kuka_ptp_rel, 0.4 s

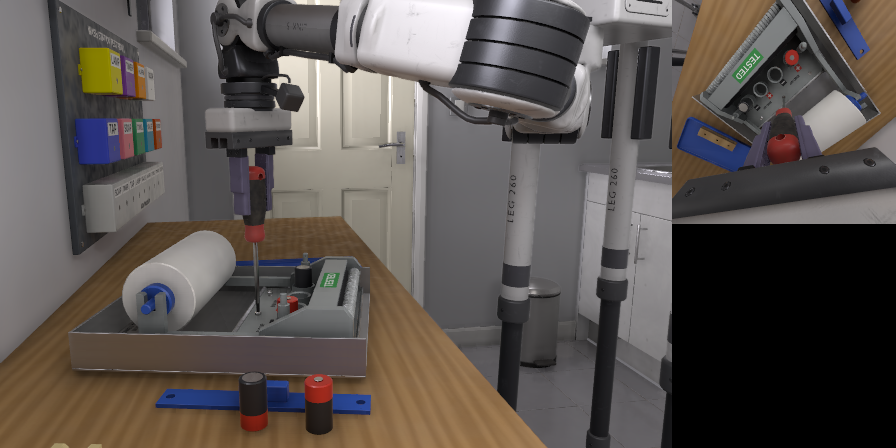R joints -44 94 76 120 80 99 164, 630 -116 172, 0 -1 -100, 88 47 -1, 31. Torso joints 676. Base. Camera 861 565 278, -45 -87 -19, -89 46 -1

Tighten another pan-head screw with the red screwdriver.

PTP_REL {A1 -0.03, A2 0.94, A3 -0.41, A4 -0.39, A5 -1.14, A6 -0.12, A7 -7.06}
GRIP(20.9)
